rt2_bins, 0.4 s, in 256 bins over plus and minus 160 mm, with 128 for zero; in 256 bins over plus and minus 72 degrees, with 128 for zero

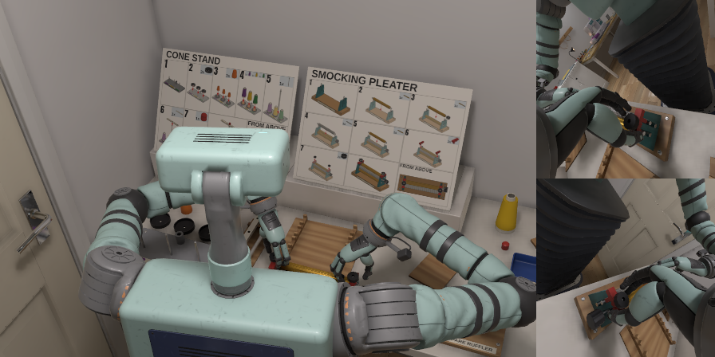R 373 -150 911, 0 0 -100, -25 97 0, 39, tips 13 14 104, 20 65 105, 5 65 105. L 411 39 912, 1 1 -100, 72 69 1, 39, tips 13 -14 104, 20 -65 105, 6 -65 105. Base. Camera -598 -271 1998, 75 23 -63, 22 -97 -9

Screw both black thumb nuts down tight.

0 128 129 128 128 128 183 132 128 128 128 128 128 128 128 128 128 128 129 128 127 128 183 133 128 128 128 128 128 128 128 128 128 128 128 128
